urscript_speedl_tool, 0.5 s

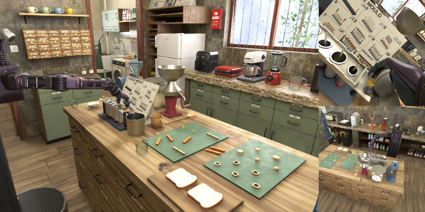R -237 487 1370, 0 100 0, 76 0 65, 29, tips 13 19 105, 20 60 106, 5 60 105, -9 34 56, -19 33 50. Base. Camera 1537, 0 33 94, 100 1 0

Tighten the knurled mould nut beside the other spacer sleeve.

speedl(in_tool([-0.067, 0.012, 0.001, 0.00, 0.00, 0.00]), a=5)
rq_move(163)
set_thumb([0.000, -0.003, 0.000])
set_index([0.000, 0.000, 0.000])
set_middle([0.000, 0.000, 0.000])
set_ring([0.000, 0.000, 0.000])
set_little([0.000, 0.000, 0.000])
set_base([0.000, 0.000, 0.000])
